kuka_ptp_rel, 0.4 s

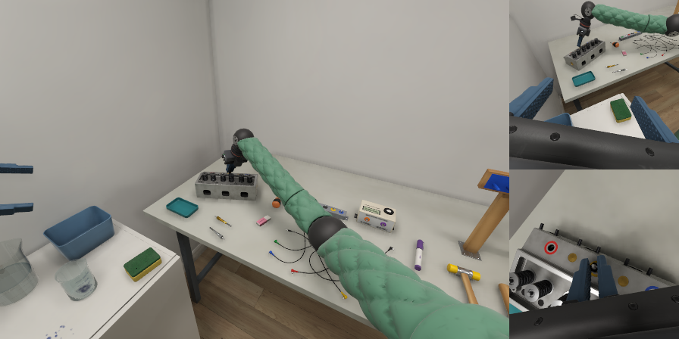R joints 59 11 -32 60 41 -80 7, 1088 -96 87, 39 27 -88, 30 -94 -16, 11. L joints 14 65 5 116 -67 62 -58, 687 417 328, 45 -81 -39, -88 -33 -33, 110. Torso joints 673. Camera 152 -14 636, 84 -18 -51, -21 -98 1

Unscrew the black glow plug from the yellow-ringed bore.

R: PTP_REL {A1 0.75, A2 0.13, A3 2.44, A4 -4.11, A5 10.63, A6 0.03, A7 -19.51}
R: GRIP(0.0)
